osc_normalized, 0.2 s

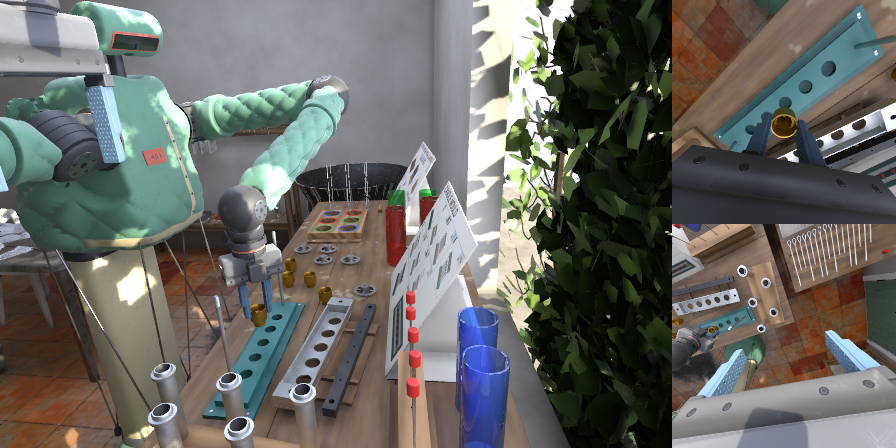R 606 -688 466, 0 0 -100, 0 -100 0, 110. L 573 -340 105, -1 -1 -100, 72 69 -1, 32. Camera 946 -962 510, -28 90 -32, 96 27 -7

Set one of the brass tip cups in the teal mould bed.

[-0.001, -0.001, 0.000, 0.000, 0.000, 0.000, -1.00, -0.005, 0.006, -0.069, 0.000, 0.000, 0.000, 0.59]
